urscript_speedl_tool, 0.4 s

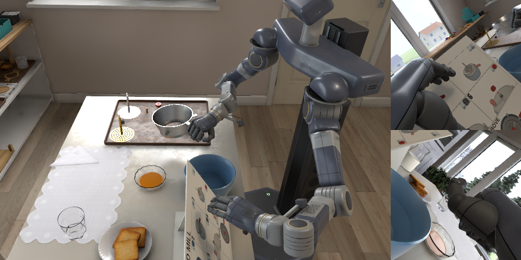R 9 850 1017, -51 77 -37, -42 -60 -68, 0, tips 55 91 68, 20 42 64, 6 40 64, -9 35 62, -15 31 70. L 115 771 610, -29 87 41, 70 48 -52, 96, tips 15 12 123, 21 -106 124, 4 -106 125, -13 -107 122, -28 -104 102. Base. Camera 992, 1 61 80, 100 -2 0

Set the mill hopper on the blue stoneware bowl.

speedl(in_tool([0.222, 0.036, -0.042, -0.08, 0.31, -0.45]), a=5) # right
rq_move(255) # right
set_thumb([0.000, 0.000, 0.000]) # right
set_index([0.000, 0.000, 0.000]) # right
set_middle([-0.002, -0.001, -0.001]) # right
set_ring([-0.006, -0.002, -0.008]) # right
set_little([0.000, 0.000, 0.000]) # right
speedl(in_tool([0.000, 0.001, 0.000, 0.00, 0.00, 0.00]), a=5) # left
rq_move(0) # left
set_thumb([0.000, 0.000, 0.000]) # left
set_index([0.000, 0.000, 0.000]) # left
set_middle([0.000, 0.000, 0.000]) # left
set_ring([0.000, 0.000, 0.000]) # left
set_little([0.000, 0.000, 0.000]) # left
set_base([0.000, 0.000, 0.000])
